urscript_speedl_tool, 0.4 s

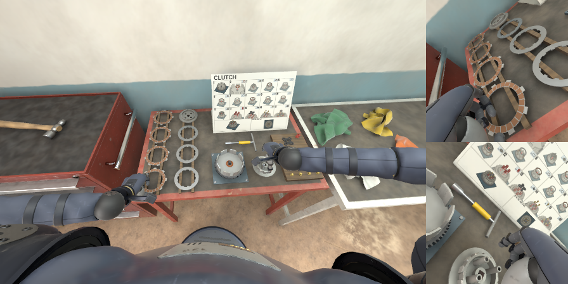R 241 610 336, 12 99 1, -7 0 100, 63, tips 15 -6 124, 15 100 125, 6 43 74, -10 41 66, -22 40 59. L -272 633 207, 0 100 0, 7 0 -100, 15, tips 17 -26 106, 17 -68 107, 6 -43 74, -10 -40 66, -22 -39 60. Base. Camera 1475, 0 82 58, 100 0 0

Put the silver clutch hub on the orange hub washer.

speedl(in_tool([-0.003, -0.001, 0.060, 0.00, 0.00, 0.02]), a=5) # right
rq_move(88) # right
set_thumb([0.000, 0.000, 0.000]) # right
set_index([0.000, 0.000, 0.000]) # right
set_middle([0.000, 0.000, 0.000]) # right
set_ring([0.000, 0.000, 0.000]) # right
set_little([0.000, 0.000, 0.000]) # right
speedl(in_tool([0.000, 0.000, 0.000, 0.00, 0.00, 0.00]), a=5) # left
rq_move(215) # left
set_thumb([0.000, 0.000, 0.000]) # left
set_index([0.000, 0.000, 0.000]) # left
set_middle([0.000, 0.000, 0.000]) # left
set_ring([0.000, 0.000, 0.000]) # left
set_little([0.000, 0.000, 0.000]) # left
set_base([0.000, 0.000, 0.000])
